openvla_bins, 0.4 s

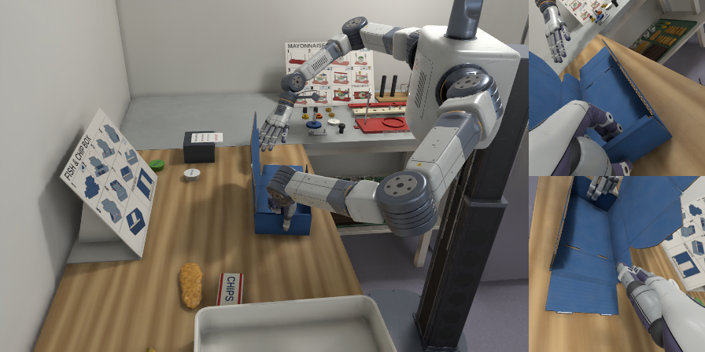R 59 -117 1611, -1 86 51, -51 43 -74, 30, tips 55 104 75, 27 144 97, 4 153 102, -17 145 97, -39 120 89. L 61 132 1259, -4 85 52, -4 52 -85, 19, tips 15 -29 124, 24 -63 125, 6 -63 125, -9 -40 60, -21 -39 59. Base. Camera 797, 1 -86 -51

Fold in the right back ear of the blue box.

96 169 125 129 126 126 79 128 128 127 128 128 128 128 128 128 128 128 128 128 128 128 128 128 129 128 128 128 19 128 126 128 128 133 128 128 133 128 128 128 128 128 128 128 128 128 128
